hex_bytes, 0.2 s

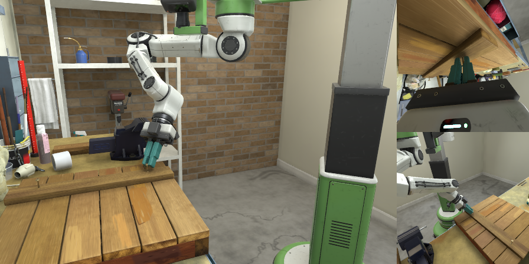R -148 295 768, -23 77 -60, 94 3 -33, 9. Camera 1298, 0 25 97, 100 0 0

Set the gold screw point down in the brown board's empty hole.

800800800800800800B9C
